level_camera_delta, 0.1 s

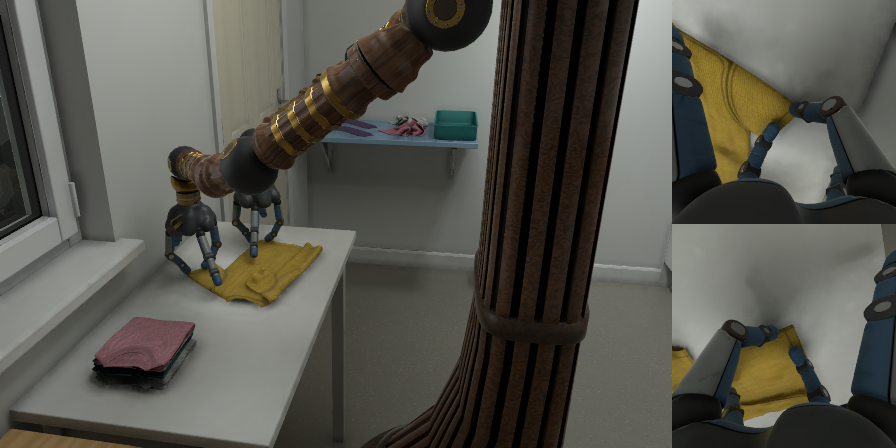R -230 693 1587, 0 100 1, 100 0 2, 29, tips 0 -24 179, 143 0 160, 0 24 178, -140 0 163. L -374 690 1393, 0 100 0, -82 0 -57, 27, tips 0 24 179, 144 0 160, 0 -23 178, -144 0 159. Base. Camera 1521, 0 38 92, 100 1 0

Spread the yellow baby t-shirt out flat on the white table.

R500501500500500500501t500500500i504500496m500500500r494500494 L500502500500500500502t500501500i503500498m500498501r498500498 B500500500
